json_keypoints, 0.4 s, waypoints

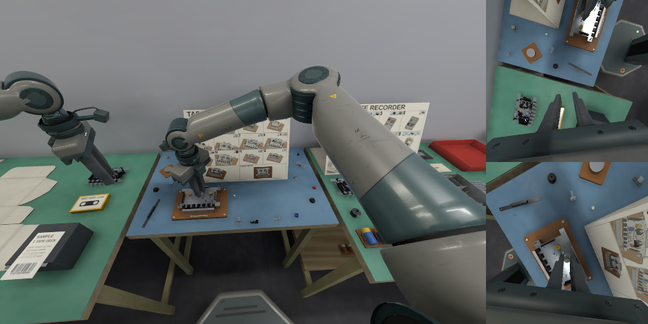R 509 133 49, 0 0 -100, 82 -57 0, 15. L 497 392 170, 0 0 -100, -92 -40 0, 29. Base. Camera 137 -3 560, 71 -5 -70, -7 -100 0
{"right": {"points": [509.4, 133.9, 168.7, 494.7, 143.3, 48.7, 523.2, 123.6, 48.7]}, "left": {"points": [497.1, 392.4, 290.0, 474.4, 382.6, 170.0, 519.2, 402.0, 169.9]}, "base": [0.0, 0.0, 0.000]}

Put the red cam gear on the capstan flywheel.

{"right": {"points": [510.8, 94.1, 206.2, 494.2, 103.3, 86.2, 526.5, 83.7, 86.2]}}
